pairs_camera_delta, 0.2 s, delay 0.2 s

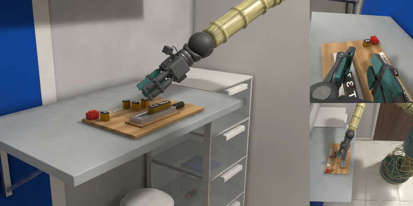R -23 -43 1189, -76 64 -10, -34 -26 90, 37. Camera 402, -1 -96 -28

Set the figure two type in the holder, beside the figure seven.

position x=-13 y=-6 z=+18 rotation rx=+0.2 ry=+12.8 rz=+3.5
